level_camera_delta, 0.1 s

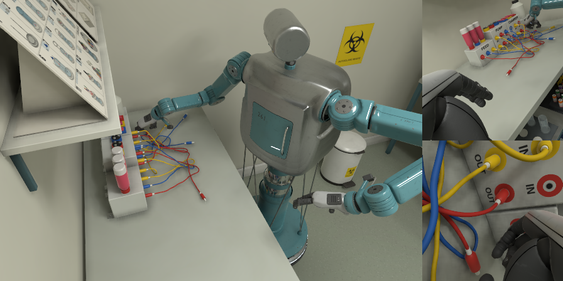R -336 950 1239, -16 85 51, -95 0 -30, 15, tips 17 24 106, 18 65 107, 6 44 74. L 334 798 622, -9 92 37, 98 15 -14, 96, tips 15 12 123, 21 -106 124, 4 -106 125. Base. Camera 978, 0 64 77, 100 0 0

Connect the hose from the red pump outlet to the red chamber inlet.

R500500500500500500497t500503500i500501501m500501500 B500500500
